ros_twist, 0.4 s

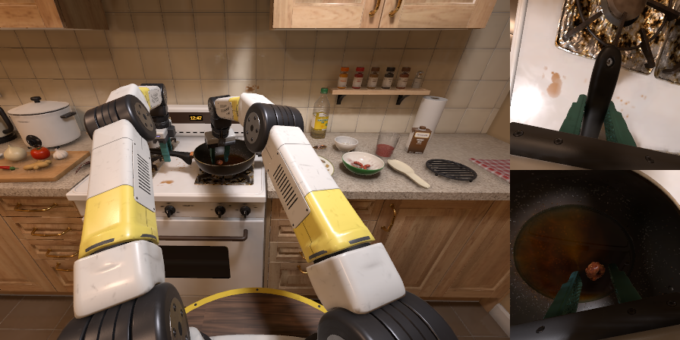R 817 165 62, 32 14 -94, -41 91 0, 45. L 799 374 84, 15 5 -99, 99 5 16, 29. Camera -43 3 516, 86 1 -51, 1 -100 0

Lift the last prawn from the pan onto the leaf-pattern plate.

right_twist: {linear: {x: 0.006, y: 0.002, z: -0.020}, angular: {x: 0.00, y: 0.00, z: 0.00}}
right_gripper: {position: 0.045}
left_twist: {linear: {x: 0.000, y: 0.000, z: 0.000}, angular: {x: 0.00, y: 0.00, z: 0.00}}
left_gripper: {position: 0.025}
